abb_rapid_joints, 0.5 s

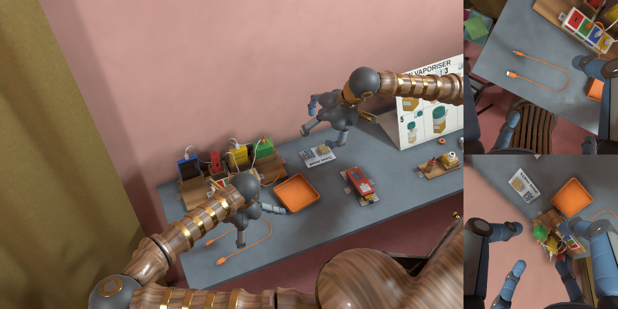R joints 52 69 -82 125 59 -94 -20, 655 -156 309, 36 11 -92, 4 99 14, 90, tips 0 -55 179, 54 0 179, 0 54 179, -55 0 179. L joints 58 86 -108 130 59 -74 -125, 576 216 196, 27 -1 -96, 88 -39 25, 137, tips 0 82 179, 146 0 158, 0 -75 179, -144 0 159. Torso joints 509. Base. Camera -44 514 1425, 54 -27 -80, -51 -86 -6
T_ROB_R: MoveAbsJ [51.8,69.1,-81.9,125.1,59.0,-93.8,-20.2], vmax, fine, tool0;
T_ROB_R: g_MoveTo 89.6;
T_ROB_R: Set_thumb [0.0,-54.9,179.0];
T_ROB_R: Set_index [54.4,0.3,178.9];
T_ROB_R: Set_middle [-0.2,54.3,179.2];
T_ROB_R: Set_ring [-54.9,0.0,179.2];
T_ROB_L: MoveAbsJ [58.1,85.8,-108.4,130.4,59.1,-74.4,-125.0], vmax, fine, tool0;
T_ROB_L: g_MoveTo 137.4;
T_ROB_L: Set_thumb [0.0,82.1,179.1];
T_ROB_L: Set_index [145.8,0.1,157.7];
T_ROB_L: Set_middle [-0.2,-74.8,179.1];
T_ROB_L: Set_ring [-144.1,0.0,159.3];
Set_torso [508.6];
Set_base [0.0,0.0,0.0];

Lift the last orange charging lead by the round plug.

T_ROB_R: MoveAbsJ [49.2,67.1,-83.3,121.4,60.3,-88.0,-27.0], vmax, fine, tool0;
T_ROB_R: g_MoveTo 90.0;
T_ROB_R: Set_thumb [0.0,-55.0,179.0];
T_ROB_R: Set_index [54.8,0.3,179.6];
T_ROB_R: Set_middle [-0.2,54.7,179.3];
T_ROB_R: Set_ring [-54.5,0.0,179.4];
T_ROB_L: MoveAbsJ [54.9,81.2,-111.1,124.2,62.6,-75.4,-122.0], vmax, fine, tool0;
T_ROB_L: g_MoveTo 100.0;
T_ROB_L: Set_thumb [0.0,65.3,179.0];
T_ROB_L: Set_index [146.4,0.1,157.7];
T_ROB_L: Set_middle [-0.2,-52.0,179.2];
T_ROB_L: Set_ring [-146.1,0.0,158.0];
Set_base [0.1,0.0,0.0];
